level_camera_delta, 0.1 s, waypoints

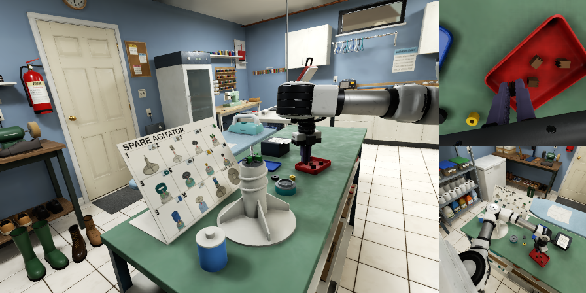R 340 354 883, 0 100 1, 98 0 18, 10. Base. Camera 403, -3 29 96, 100 9 0

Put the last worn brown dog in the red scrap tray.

R500520502500499500497 B500500500
